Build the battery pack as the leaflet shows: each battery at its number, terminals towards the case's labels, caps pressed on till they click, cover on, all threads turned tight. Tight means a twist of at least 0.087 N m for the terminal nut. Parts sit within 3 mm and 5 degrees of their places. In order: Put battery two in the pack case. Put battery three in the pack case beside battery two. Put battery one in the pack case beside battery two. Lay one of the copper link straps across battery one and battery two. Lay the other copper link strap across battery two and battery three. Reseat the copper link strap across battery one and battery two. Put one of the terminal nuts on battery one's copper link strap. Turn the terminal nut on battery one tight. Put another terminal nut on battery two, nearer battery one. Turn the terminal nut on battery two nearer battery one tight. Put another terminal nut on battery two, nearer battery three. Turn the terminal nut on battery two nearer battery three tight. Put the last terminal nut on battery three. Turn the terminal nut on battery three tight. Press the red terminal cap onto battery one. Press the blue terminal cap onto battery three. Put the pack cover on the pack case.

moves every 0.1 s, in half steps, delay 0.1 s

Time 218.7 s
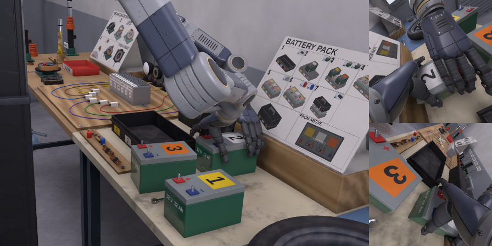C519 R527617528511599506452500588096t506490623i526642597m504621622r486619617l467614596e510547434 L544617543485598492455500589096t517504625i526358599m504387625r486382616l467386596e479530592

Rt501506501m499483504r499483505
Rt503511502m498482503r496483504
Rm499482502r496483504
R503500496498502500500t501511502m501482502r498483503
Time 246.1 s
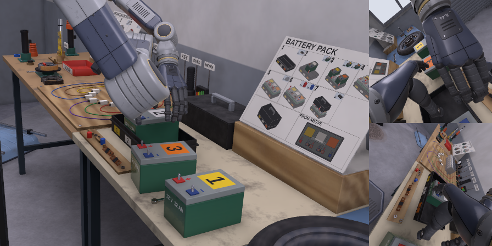C519 R471597536515599504463502593096t515481619i521613620m504614621r488614618l472612597e483550436 L491597544487599492463502593096t515519619i522387620m504386621r488386617l472389598e437512621

R530504416499500504500 L528504415e580504456
R530504416 L530504416500500502500e577506450
R530504418500500502500 L530506418500500502500
R529506424499500504500 L526506425502500502500
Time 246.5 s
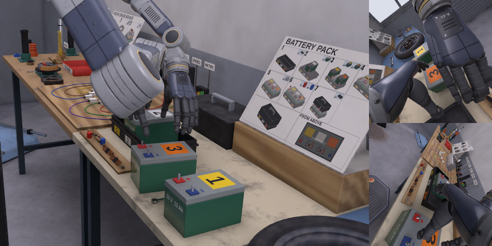C519 R478598518513599505463500593096t515481619i521613620m504614621r488614618l472612597e482543417 L498598526485599493463501593096t515519619i522387620m504386621r488386617l472389598e455512611

R523506435 L523506435
R513514458 L513514458
R505520481 L503520482e513514480
R501514496 L498512498
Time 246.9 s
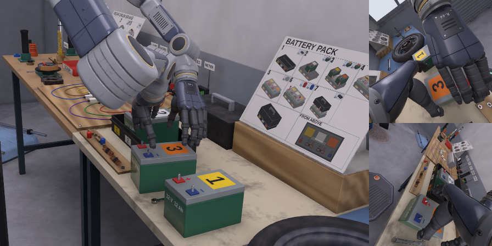C519 R482600505511599505463500593096t515481619i521613620m504614621r488614618l472612597e479535405 L503601514484598494463500593096t515519619i522387620m504386621r488386617l472389598e466515601

L498502502
hold
L498500500500502500500
hold
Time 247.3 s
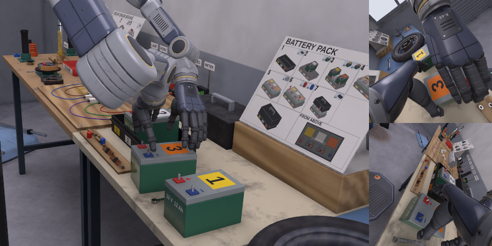C519 R482602506511599504463500593096t515481619i521613620m504614621r488614618l472612597e479536405 L503602514484599494463500593096t515519619i522387620m504386621r488386617l472389598e467516600

L498498500500500500500
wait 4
R498500502 L498500502
hold
hold
